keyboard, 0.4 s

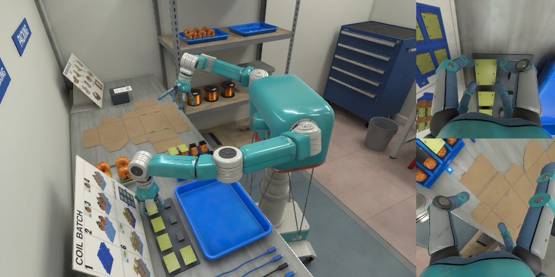R -168 597 1140, -34 93 -15, -41 0 91, 75, tips 0 -44 123, 96 0 108, 0 44 123, -96 0 108. L -236 775 643, 0 100 0, 32 0 95, 54, tips 0 34 123, 34 0 123, 0 -34 123, -34 0 123. Base. Camera 1604, -1 58 81, 100 2 0

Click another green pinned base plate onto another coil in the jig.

L> d1 f1 s1 x1
